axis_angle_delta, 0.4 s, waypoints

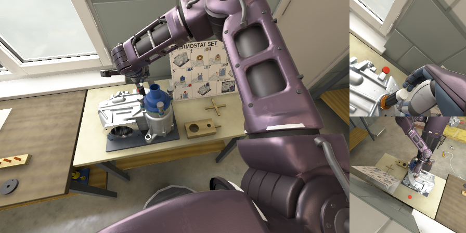R 562 -37 951, 1 -1 -100, 96 -29 1, 26, tips 12 20 104, 20 59 105, 5 59 105, -9 35 54, -18 34 48. Base. Head -20 57. Camera 118 -26 1350, 52 -19 -84, -34 -94 0

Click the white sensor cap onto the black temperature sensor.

position: 0.0 -0.1 1.0; rotation: 0.89 0.28 0.36 0.6; gripper: 2.6; thumb: 0.0 0.1 0.0; index: 0.1 -0.1 0.0; middle: 0.0 -0.1 0.0; ring: 0.0 0.0 0.1; little: 0.0 0.0 0.1
base: 0.0 0.0 0.0
